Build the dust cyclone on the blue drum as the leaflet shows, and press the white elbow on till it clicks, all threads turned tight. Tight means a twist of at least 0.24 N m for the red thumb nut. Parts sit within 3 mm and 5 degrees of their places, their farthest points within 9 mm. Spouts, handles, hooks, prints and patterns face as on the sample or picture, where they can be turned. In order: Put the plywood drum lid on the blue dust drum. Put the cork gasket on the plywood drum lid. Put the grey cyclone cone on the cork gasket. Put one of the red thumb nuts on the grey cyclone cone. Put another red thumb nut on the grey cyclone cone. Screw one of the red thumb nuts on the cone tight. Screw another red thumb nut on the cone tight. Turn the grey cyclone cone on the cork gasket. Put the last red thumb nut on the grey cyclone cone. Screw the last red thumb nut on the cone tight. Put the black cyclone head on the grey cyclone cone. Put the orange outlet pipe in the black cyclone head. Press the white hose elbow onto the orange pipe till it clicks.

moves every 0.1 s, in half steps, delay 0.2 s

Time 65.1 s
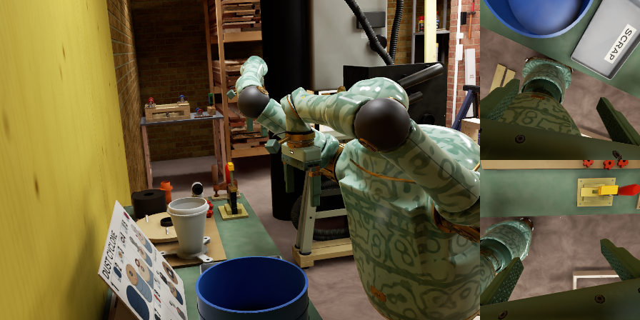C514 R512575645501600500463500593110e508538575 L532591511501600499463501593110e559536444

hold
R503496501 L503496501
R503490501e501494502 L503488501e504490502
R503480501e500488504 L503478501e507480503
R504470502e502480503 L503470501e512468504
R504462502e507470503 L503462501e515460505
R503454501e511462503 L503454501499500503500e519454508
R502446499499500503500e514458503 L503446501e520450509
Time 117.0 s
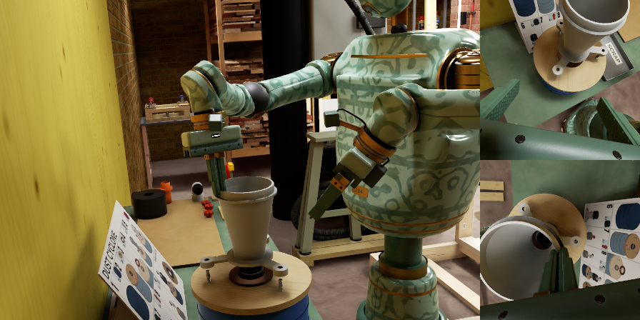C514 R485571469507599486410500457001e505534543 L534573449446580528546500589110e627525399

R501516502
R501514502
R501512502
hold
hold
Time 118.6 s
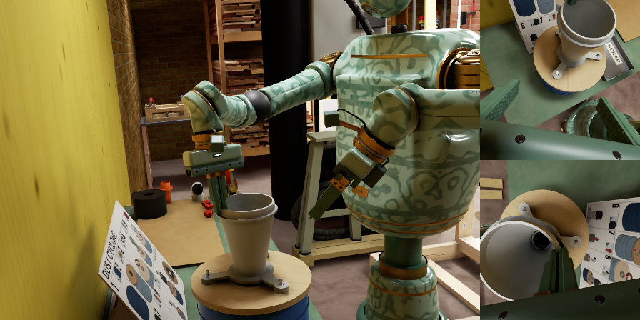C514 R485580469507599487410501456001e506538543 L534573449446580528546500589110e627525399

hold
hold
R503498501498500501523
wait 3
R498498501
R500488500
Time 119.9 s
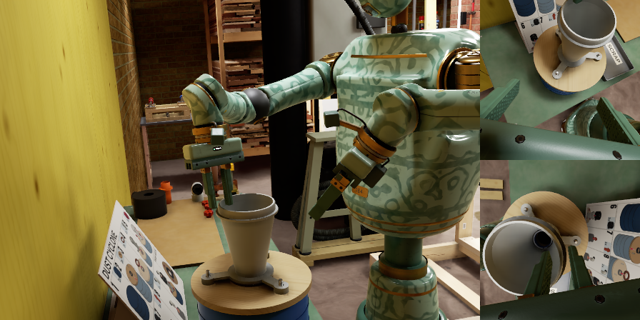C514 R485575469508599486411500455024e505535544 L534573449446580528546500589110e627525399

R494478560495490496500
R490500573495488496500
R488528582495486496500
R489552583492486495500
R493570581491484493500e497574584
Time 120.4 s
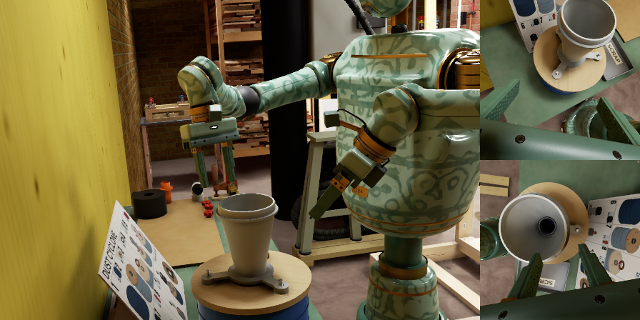C514 R483569483511598482415500447051e497539560 L534573449446580528546500589110e627525399

R494578579494484494500e508574575
R493580574494484494500
R494582571494484494500
R493584570494484494500
R493584567494484494500
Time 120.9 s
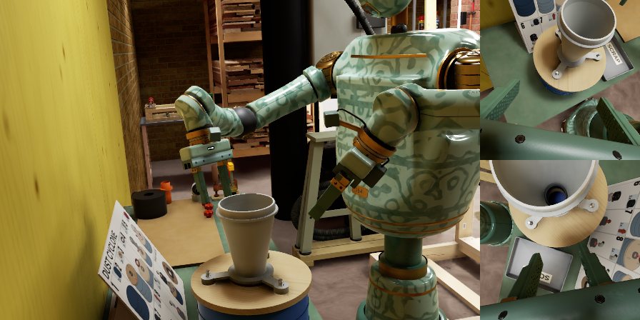C514 R481588503518596478423500436051e499558580 L534573449446580528546500589110e627525399

R493584567494484494500
R493584567494484494500
R495584566494484494500e533544536
R493586567494484494500
R494586564494484494500
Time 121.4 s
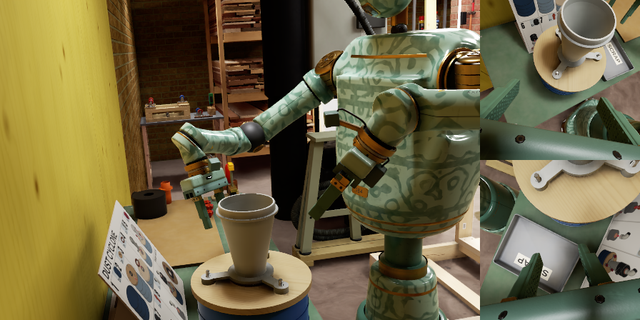C514 R479610521527593476434500425051e507570593 L534573449446580528546500589110e627525399

R492584565494486494500
R494580564496486493500
R495576561497486495500
R496566551497488495500
R497552542498490497500
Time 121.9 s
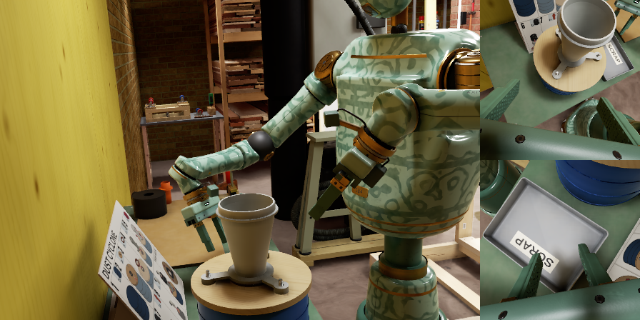C514 R478633538537590476445500417051e513576597 L534573449446580528546500589110e627525399

R499534526497492499500
R499520514
R500510507
hold
hold
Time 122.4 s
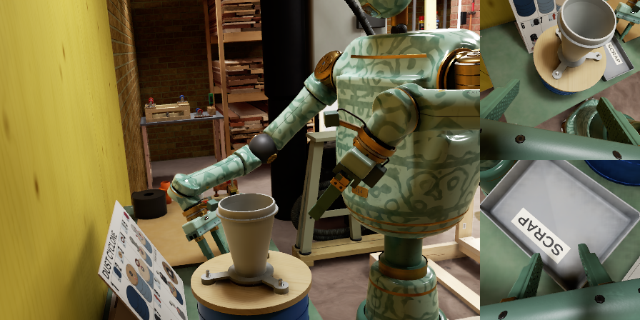C514 R477643546541588477451500413051e514578596 L534573449446580528546500589110e627525399

hold
hold
hold
R500498500
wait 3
B500498499
R500500500 B500493497
B500486494
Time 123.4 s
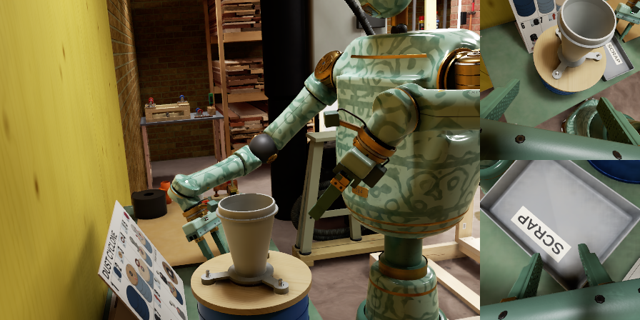C514 R477643546540588477451500413051e514578597 L534573449446580528547500589110e627525399

B499478491
B499470488
B498463486
B498458483
B498453481
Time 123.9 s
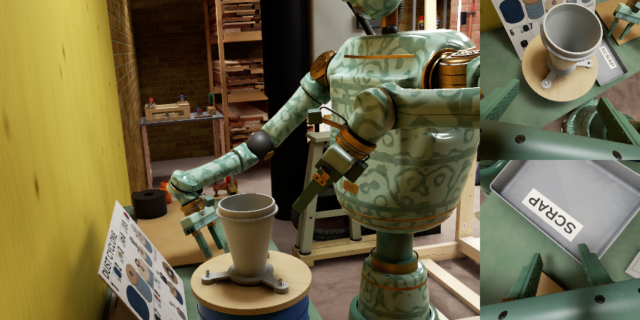C514 R473643562540588475447500415051e511577611 L526573463447580530550500587110e617525410

B498448479
B497445478
B497443476
B497442476
B497441476
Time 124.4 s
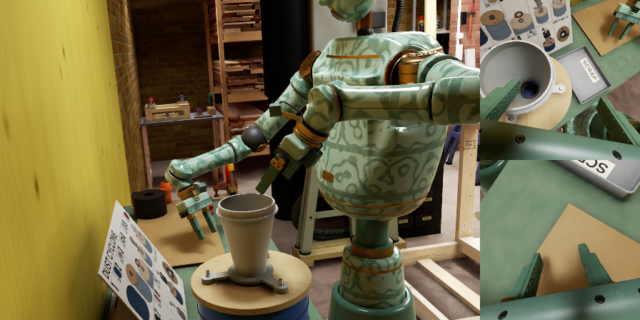C514 R465643598538588472441500419051e508577644 L511573495450580534556500583110e598525435

B497442477
B498445478
B498448479
B498452480
B498457482
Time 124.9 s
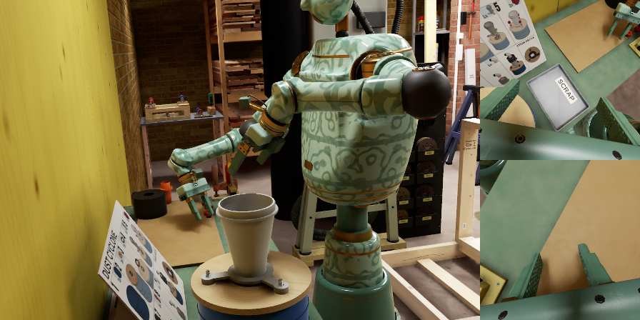C514 R461644637535588469434500424051e507577679 L497573531453580538563500578110e579525464

B499464485
B499470488
B499477491
R501498497 B499484494
B500492497
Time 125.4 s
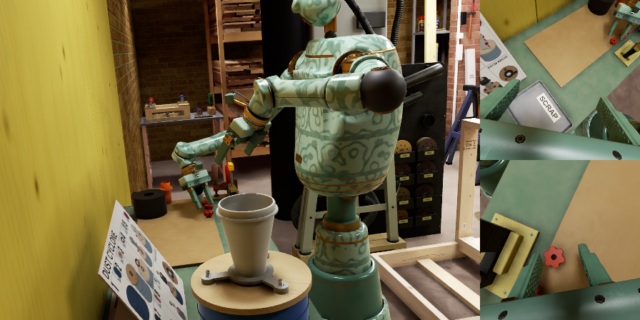C514 R460644661534588467431500428051e508577701 L491573554455580540567501574110e569525482

hold
hold
hold
hold
hold
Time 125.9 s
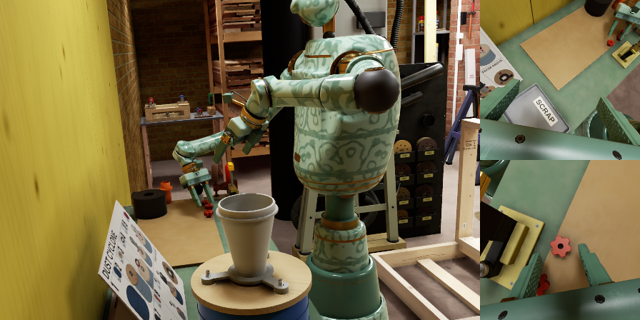C514 R459643663533588467430500428051e508577703 L490573555455580540567500574110e568525484

hold
hold
R502508496500498500500
R503518493
R508528490500496500500
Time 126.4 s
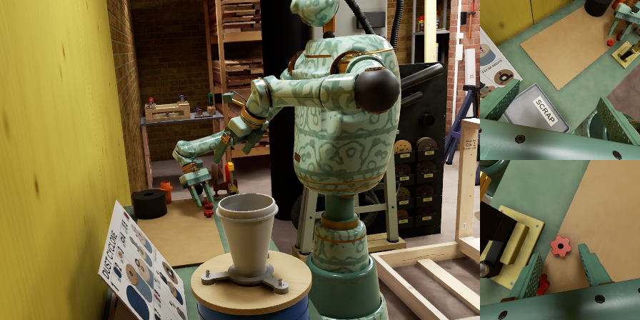C514 R460644663534588467431500428051e508578703 L490573556455580540567500574110e568525484

R512532488500496500500
R513530490
R509522492
R508514493
R505510497
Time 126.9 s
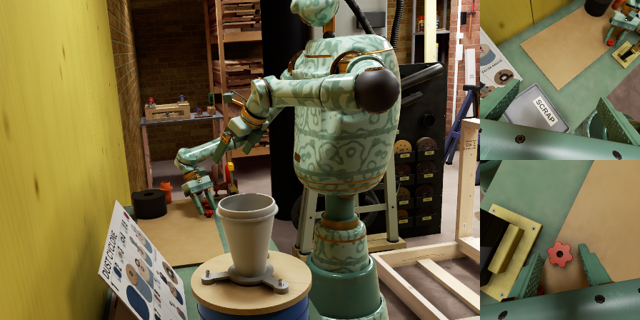C514 R462651661535588468432500426051e508579699 L490573556455580540567500574110e568525484

hold
R500500500
R500498500500500500475
hold
hold
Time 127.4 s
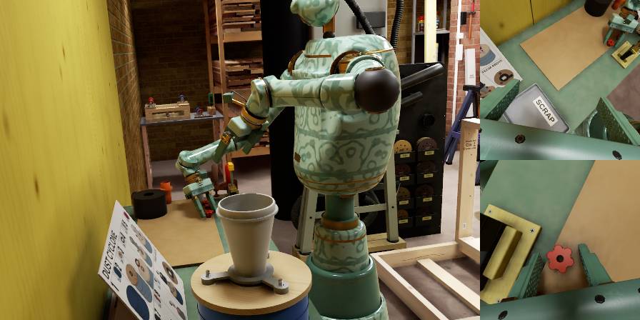C514 R462653660535588468432500426046e509580698 L490573556455580540567500574110e568525484

hold
hold
R500500500500500500494
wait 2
R500490500
R500476500500502500500
R501456497500516500500
R502436492500532500500
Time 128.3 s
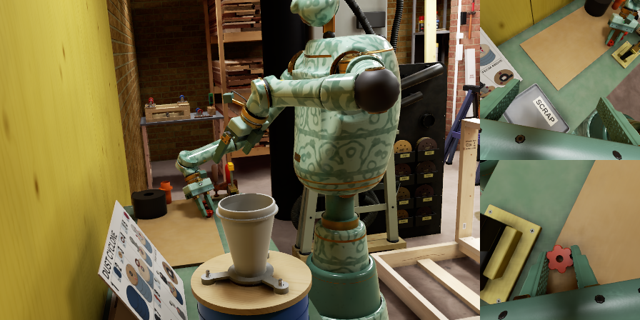C514 R462651660534588468432500427032e509580699 L490573556455580540567500574110e568525484

R503418486499546498500
R505404481499554498500
R506398475499556498500
R508398474499556498500
R509402472498556497500
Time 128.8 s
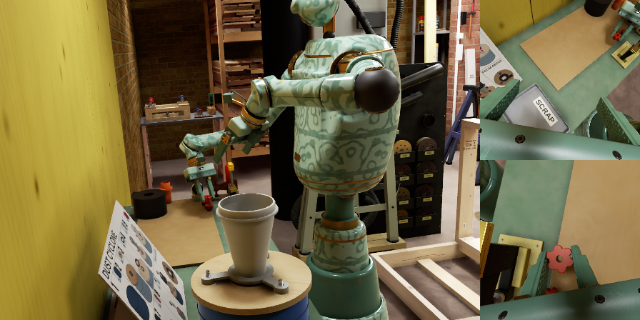C514 R463632657520589459411500455032e516578715 L490573556455580540567500574110e568525484

R512406469498556497500
R513420467499550498500e506488522
R516438465499542498500
R519462461499534498500
R520480460500530500500
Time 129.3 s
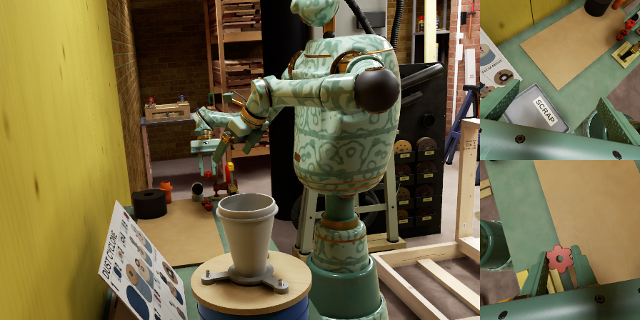C514 R466609649499589454400500502032e518574723 L490573556455580540567500574110e568525484

R516492469498522501500
R511498479498514501500
R505500490
hold
hold
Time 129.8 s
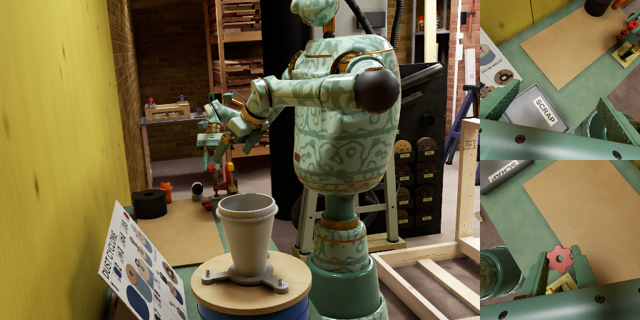C514 R470605641489588454403500523032e519576722 L490573556455580540567500574110e568525484

R501500502
hold
hold
hold
R501500502
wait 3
B500501503
B501505510
R502500499 B502512522
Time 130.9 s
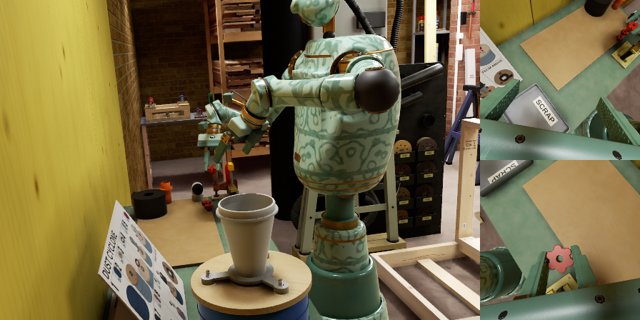C514 R470605641489588454403500523032e519576722 L490573556455580540567500574110e568525484

R502500496502500499500 B504518534
B505523545
B505528554
B505533563
B505537570
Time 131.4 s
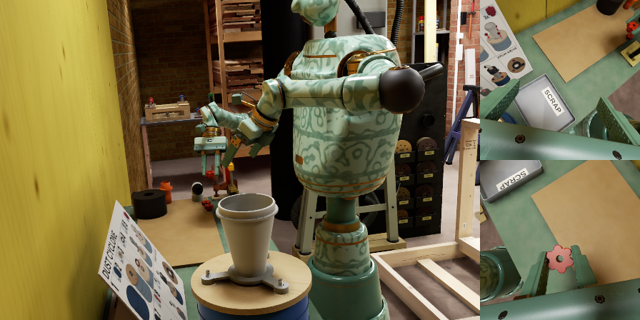C514 R468605620495588454401500511032e506575703 L498573538451580535558500581110e586525474

B506540575
B506542579
R500498500 B506542581
B506542580
B506541578
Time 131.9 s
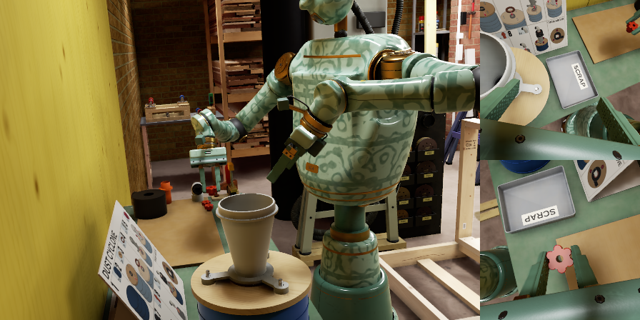C514 R475605571508588454401500484032e489575659 L525573499443580521535500594110e629525461

B506539575
B506536570
B505533562
B505528553
B504523543
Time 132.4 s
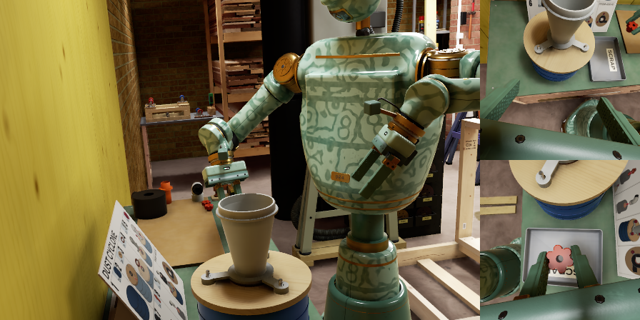C514 R494605524520589458409500458032e484575614 L563573469440580505508500600110e671525460

B503517533
B502511522
hold
hold
hold
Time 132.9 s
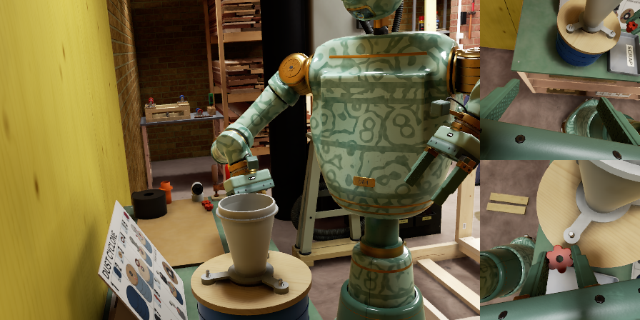C514 R508605505525589461415500447032e485575596 L583573458440580497495500600110e688525462

hold
hold
R510498494500506500500
R519498489500516500500
R535496477500530500500
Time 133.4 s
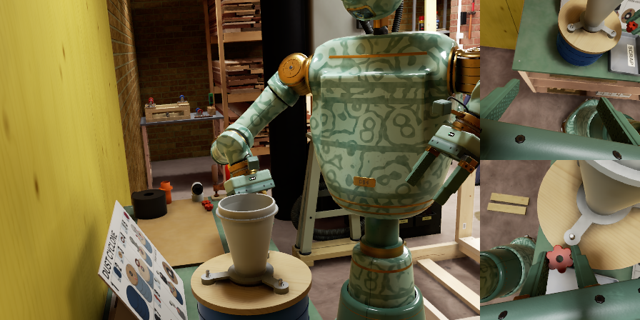C514 R508605505525588460415500448032e485576596 L582573459440580497495500600110e688525462

R551494465500542500500
R567496455501552502500e543534439
R572496450501560502500e559538423
R573494447500564500500e570536411
R569492444500566500500e583530406
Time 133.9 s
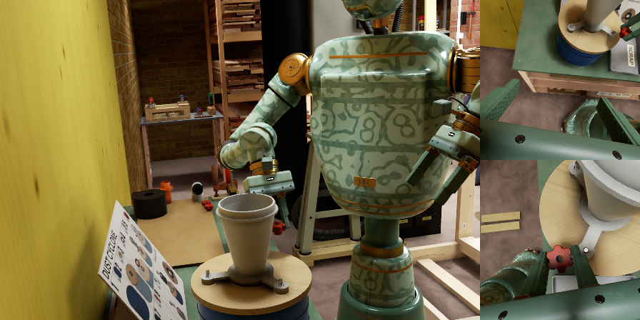C514 R520604496509589455402500480032e494582583 L582573459440580497495500600110e688525462

R567492441500566500500e597524402
R562492437500564500500
R551492434500562500500
R534492433500558500500
R505494439500554500500
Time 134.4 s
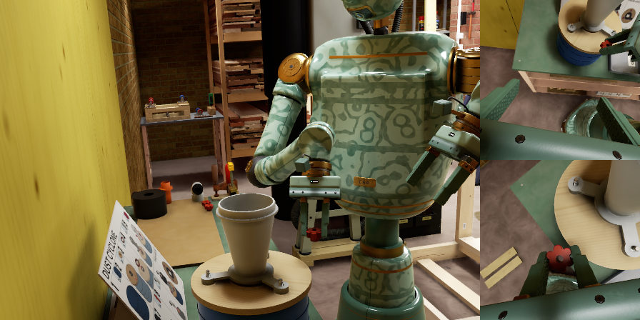C514 R537603480482589457408500538032e519587558 L582573459440580497495500600110e688525462

R474496445498550501500
R442500453498554501500
R420502460500560500500e504462456
R411506465499562498500e494456455
R414510470499560498500e490454457
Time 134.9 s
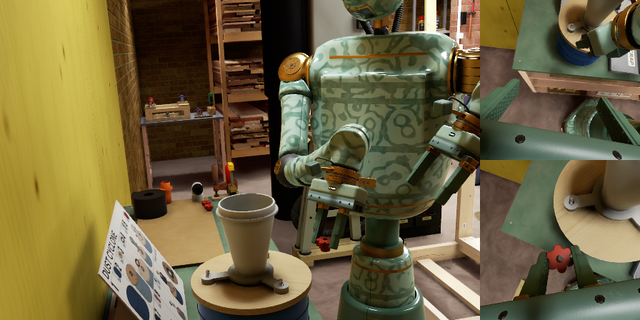C514 R532601465463588471438499578032e531580543 L582573459440580497495501600110e688525462

R426518477500552500500
R443522483500542500500
R463522492497528499500
R479516496497518499500
R488510500
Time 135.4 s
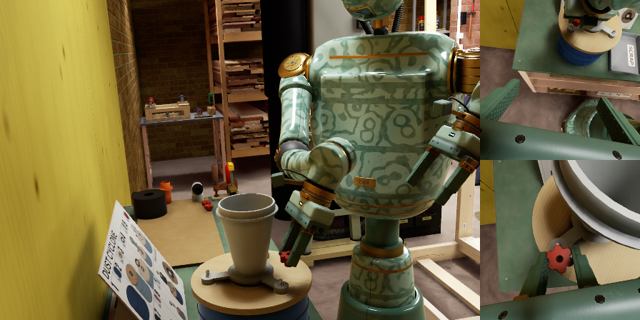C514 R514605458454588491479499598032e530569534 L582573458440580497495500600110e688525462

hold
hold
hold
R496504498
R494508494
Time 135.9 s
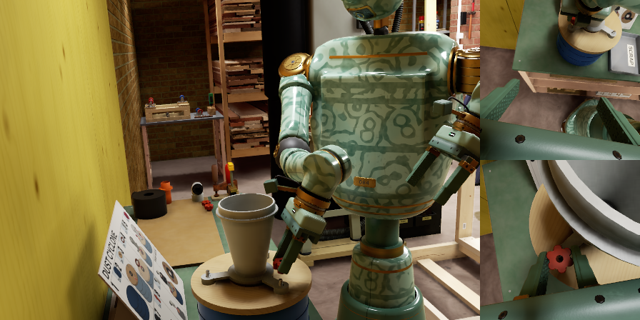C514 R512607458453588492484500599032e529569534 L582573459440580497495500600110e688525462

R494510494
R498510497
R499510498
R500512500
R501512502
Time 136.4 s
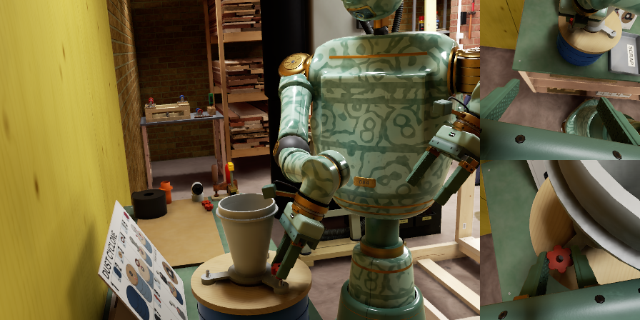C514 R511610457454588492484500599032e529567533 L582573459440580497495500600110e688525462

R501512502
R500510500
R501508502
hold
hold
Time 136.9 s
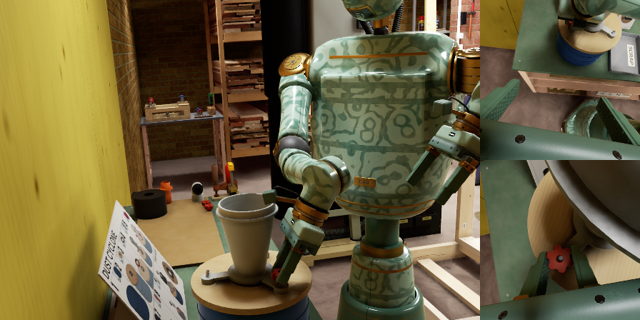C514 R511612457453588492484500599032e529567533 L582573459440580497495500600110e688525462

R501504502
R501502502
R501500502
R501500502500500500515
hold
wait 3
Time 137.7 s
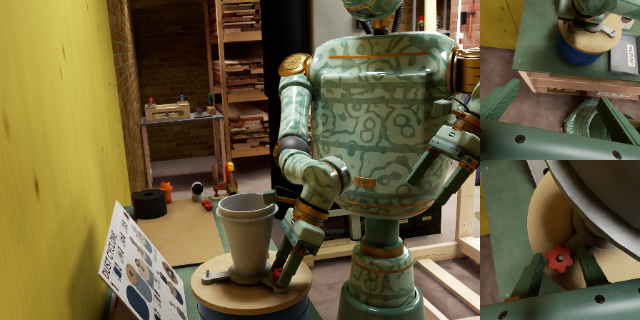C514 R512612457453588492484500599047e529568533 L582573459440580497495500600110e688525462

R504490502
R508480502
R516472504500492500500
R519468508500482500500
R523464514501470497500e488526523
R527460521501458497504
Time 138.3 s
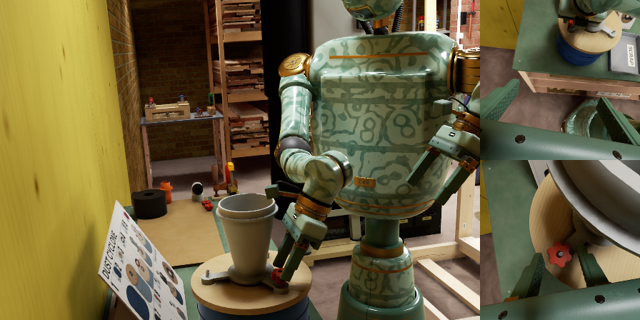C514 R514608457454588490480500598047e530570535 L582573458440580497495500600110e688525462

R532460534501448497500
R536460544502442496500
R536462553503438498500e489540548
R534464557503438498500e488536547
R527468561503438498500e488534547
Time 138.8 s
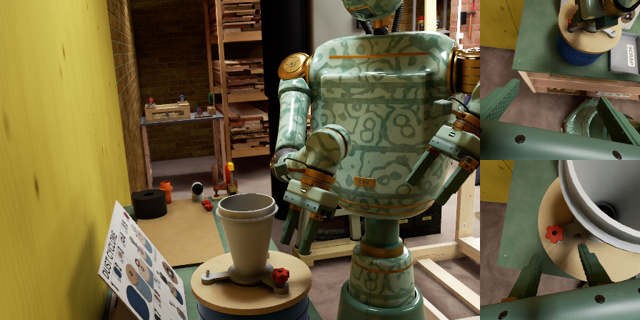C514 R522597466464589473441501580051e526580546 L582573459440580497496500600110e688525462

R518472564503438498500e490532546
R501474564503438498500e482526548
R485480565503440498500e452512548
R469486561504440500500e406492554
R454492556504438500500e380474560
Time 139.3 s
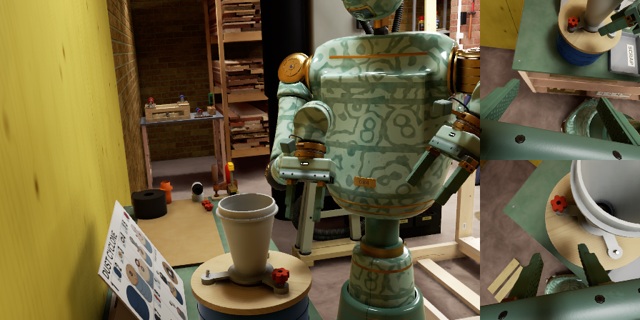C514 R526589482485590460407500536051e520588558 L582573459440580497496500600110e688525462

R445496549504438500500e380462565
R443496546503438498500e405464564
R444496543503440498500e440476555
R447498539503446498500e463486543
R455500534503454501500
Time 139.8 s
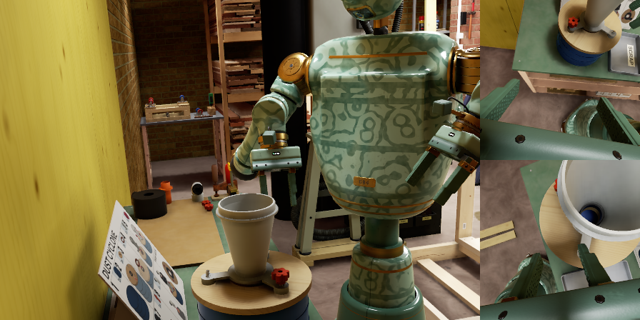C514 R514588495507592460402499481051e495581574 L582573459440580497496500600110e688525462

R464500526501462502500
R476500519501474502500
R484500512502486499500
R492500507500494500500
R497500502500498500500
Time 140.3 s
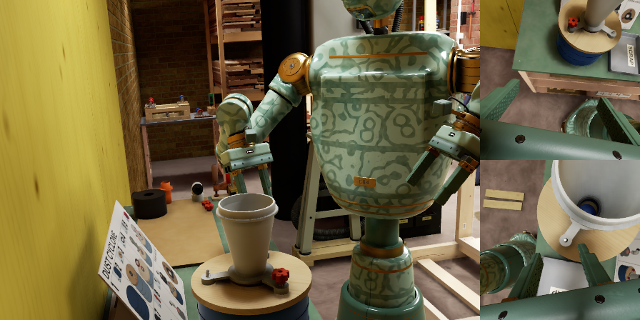C514 R504588503519592467414500449051e490578580 L582573459440580497495500600110e688525462

hold
hold
hold
B499497496
B497492490
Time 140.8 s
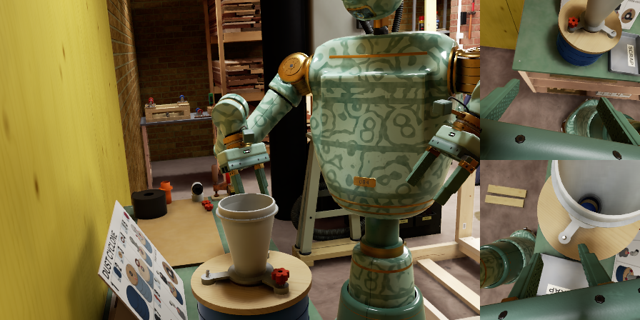C514 R503588503520592467415500447051e490578580 L582573459440580497495500600110e688525462

B494486482
B492481475
B489476468
B487471462
R501498502 B485467456
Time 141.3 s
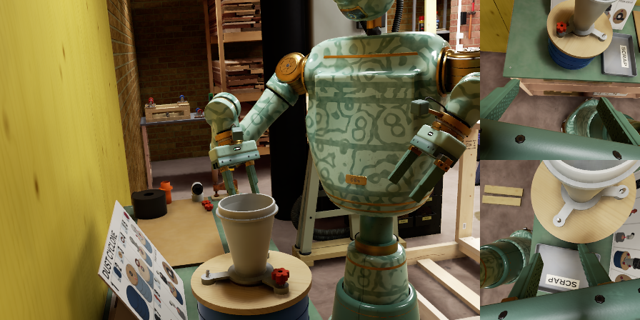C514 R495588517518592466411500454051e487578595 L570573467440580501503500600110e675525463

B483463451
B481459446
B480456443
B479454440
B478453438
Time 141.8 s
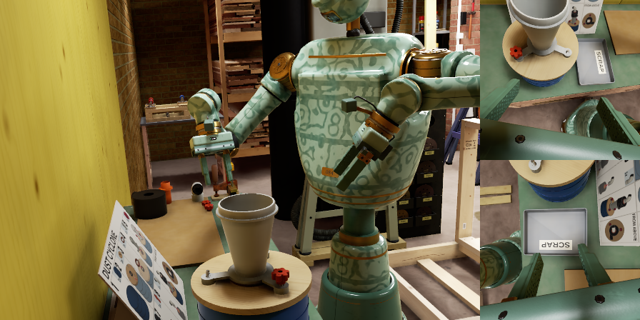C514 R477588556511592463404500471051e484578635 L542573494441580512521500598110e645525470

B477453436
B477453436
B478453437
B479453439
B479455441
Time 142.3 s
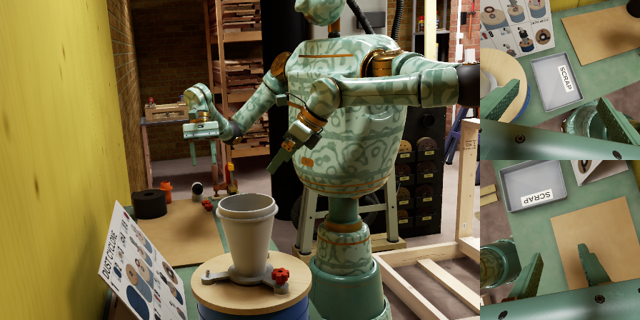C514 R466588609502592462400500493051e490578684 L514573533445580526543500590110e609525487

B480458444
B482461448
B484465453
B486469459
B488473465
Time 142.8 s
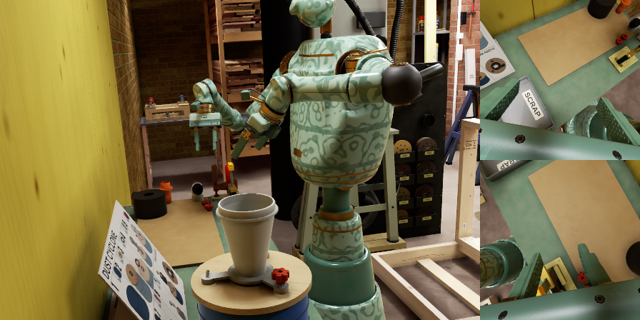C514 R466588656495592462401500513051e505578724 L499573572452580536560501580110e582525507

B491478472
B493484479
B496490486
B498495493
hold
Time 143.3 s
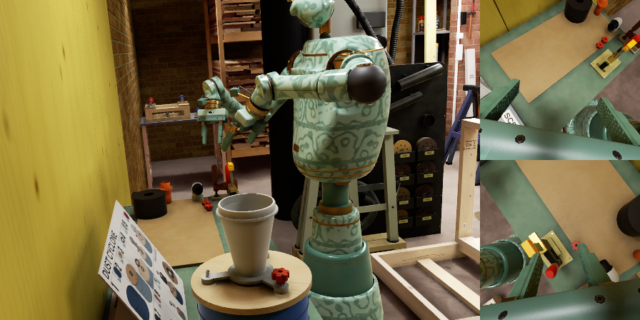C514 R469588678491592463403500523051e514578742 L494573591455580540567501574110e571525519

hold
hold
hold
R498508504500496500500
R494522506500490500500
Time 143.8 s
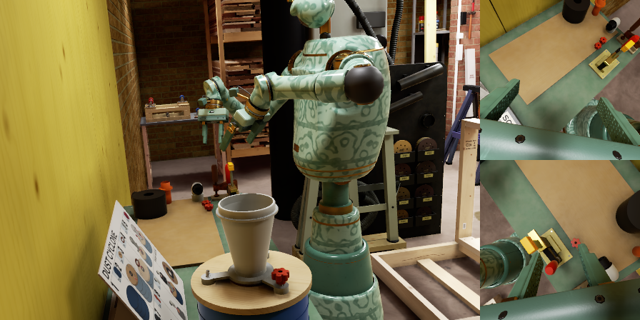C514 R469588678491592463403500523051e515578743 L494573591455580540568500574110e571525519

R490542511500482500500
R485560518500474500500e525530476
R481574523503466501500e526532466
R478584525503462501500e523530461
R475588524501460502500
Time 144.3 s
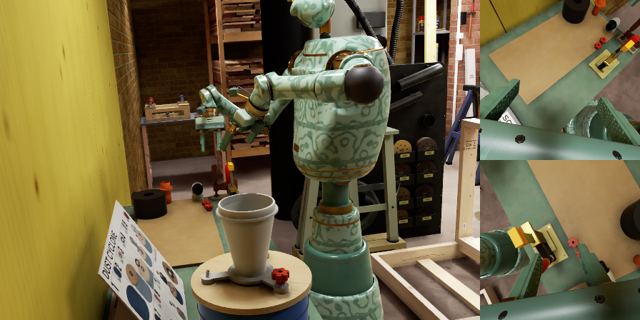C514 R466600682499593462400500504051e519584738 L494573592455580540568500574110e571525519

R478590525501460502500
R478590525504462502500
R478590525505462504500
R478588522502462503500
R480584521502464503500
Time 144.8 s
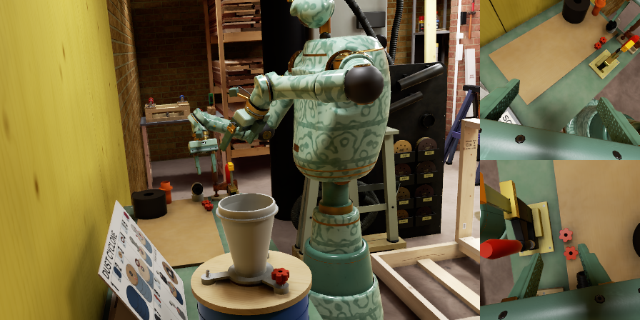C514 R460624688512593466405501468051e521587728 L494573592455580540568500574110e571525519

R486574515502468503500
R490558511503474505500
R494540506502482503500
R497524502502490503500
R500510500501496502500
